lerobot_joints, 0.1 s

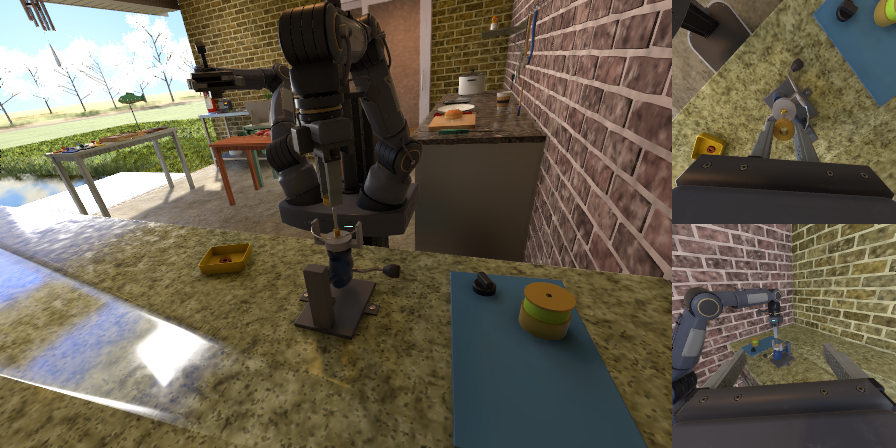R joints -6 -40 -20 118 49 67 96, 283 -216 391, 62 78 -9, 79 -62 4, 110. L joints -37 41 -53 60 12 89 128, 549 205 206, 0 0 -100, 70 72 0, 28. Torso joints 576. Base. Camera 968 417 385, -80 -40 -45, -40 91 -11
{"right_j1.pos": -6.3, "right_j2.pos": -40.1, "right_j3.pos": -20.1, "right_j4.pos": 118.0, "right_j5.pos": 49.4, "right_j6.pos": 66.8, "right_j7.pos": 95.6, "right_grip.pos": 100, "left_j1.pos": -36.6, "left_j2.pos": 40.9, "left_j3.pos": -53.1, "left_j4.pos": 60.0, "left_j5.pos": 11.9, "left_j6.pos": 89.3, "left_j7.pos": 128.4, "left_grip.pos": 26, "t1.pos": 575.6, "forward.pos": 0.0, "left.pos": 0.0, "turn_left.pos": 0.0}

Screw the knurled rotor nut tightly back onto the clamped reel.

{"right_j1.pos": -6.3, "right_j2.pos": -40.1, "right_j3.pos": -20.1, "right_j4.pos": 118.0, "right_j5.pos": 49.4, "right_j6.pos": 66.8, "right_j7.pos": 95.6, "right_grip.pos": 100, "left_j1.pos": -37.1, "left_j2.pos": 41.7, "left_j3.pos": -53.9, "left_j4.pos": 63.0, "left_j5.pos": 12.7, "left_j6.pos": 86.1, "left_j7.pos": 132.1, "left_grip.pos": 0, "t1.pos": 575.6, "forward.pos": -0.1, "left.pos": -0.2, "turn_left.pos": 0.0}
